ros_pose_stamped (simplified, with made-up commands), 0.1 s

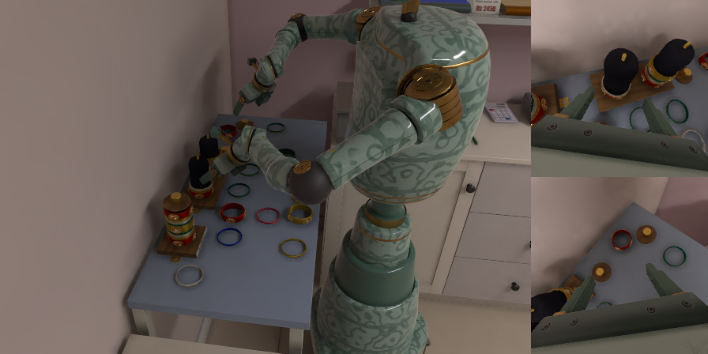R 419 -304 170, 34 -42 -84, -77 -64 0, 89. L 526 -11 112, 52 -43 -74, -65 -76 -1, 85. Base. Camera 452 1112 896, -5 -81 -58, -100 7 0
right_pose: {position: {x: 0.4192, y: -0.3035, z: 0.1703}, orientation: {x: 0.869, y: -0.408, z: 0.255, w: 0.120}}
right_gripper: {position: 0.0894}
left_pose: {position: {x: 0.5263, y: -0.0106, z: 0.1122}, orientation: {x: 0.873, y: -0.326, z: 0.342, w: 0.121}}
left_gripper: {position: 0.0847}
base: {forward: 0.0000, left: 0.0000, turn_left: 0.000}

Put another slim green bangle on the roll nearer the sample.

right_pose: {position: {x: 0.4095, y: -0.3377, z: 0.1486}, orientation: {x: 0.840, y: -0.448, z: 0.271, w: 0.144}}
right_gripper: {position: 0.0854}
left_pose: {position: {x: 0.4866, y: 0.0079, z: 0.1296}, orientation: {x: 0.871, y: -0.384, z: 0.280, w: 0.120}}
